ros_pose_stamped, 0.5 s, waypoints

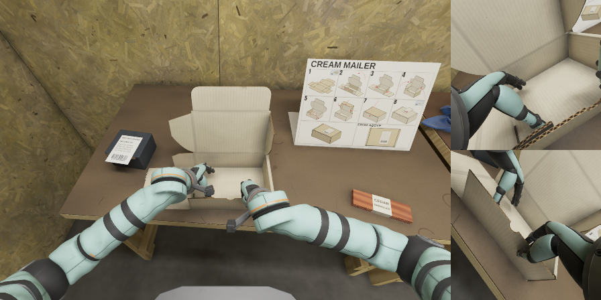R 389 -59 837, 6 0 -100, 99 16 6, 0, tips 13 34 104, 17 44 105, 2 42 105. L 453 47 822, 0 -38 -93, -100 0 0, 81, tips 13 7 104, 18 -89 104, 3 -90 105. Base. Head 0 45. Camera 122 0 1393, 63 0 -77, 0 -100 0
right_pose: {position: {x: 0.3894, y: -0.0590, z: 0.8370}, orientation: {x: 0.650, y: 0.760, z: 0.018, w: 0.021}}
right_gripper: {position: 0.0000}
right_thumb: {thumb_x: 0.0129, thumb_y: 0.0339, thumb_z: 0.1040}
right_index: {index_x: 0.0173, index_y: 0.0436, index_z: 0.1052}
right_middle: {middle_x: 0.0015, middle_y: 0.0416, middle_z: 0.1047}
left_pose: {position: {x: 0.4535, y: 0.0469, z: 0.8219}, orientation: {x: 0.693, y: -0.695, z: 0.136, w: 0.135}}
left_gripper: {position: 0.0806}
left_thumb: {thumb_x: 0.0127, thumb_y: 0.0070, thumb_z: 0.1043}
left_index: {index_x: 0.0180, index_y: -0.0890, index_z: 0.1043}
left_middle: {middle_x: 0.0032, middle_y: -0.0897, middle_z: 0.1054}
base: {forward: 0.0000, left: 0.0000, turn_left: 0.000}
head: {pan: 0.002, tilt: 0.786}

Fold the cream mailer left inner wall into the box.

right_pose: {position: {x: 0.3893, y: -0.0591, z: 0.8311}, orientation: {x: 0.650, y: 0.759, z: 0.016, w: 0.021}}
right_gripper: {position: 0.0005}
right_thumb: {thumb_x: 0.0174, thumb_y: 0.0649, thumb_z: 0.0848}
right_index: {index_x: 0.0158, index_y: 0.0216, index_z: 0.0931}
right_middle: {middle_x: 0.0046, middle_y: 0.0309, middle_z: 0.0984}
left_pose: {position: {x: 0.4735, y: 0.1491, z: 0.8270}, orientation: {x: 0.715, y: -0.640, z: 0.211, w: 0.186}}
left_thumb: {thumb_x: 0.0131, thumb_y: 0.0110, thumb_z: 0.1027}
left_index: {index_x: 0.0180, index_y: -0.0889, index_z: 0.1044}
left_middle: {middle_x: 0.0033, middle_y: -0.0899, middle_z: 0.1054}
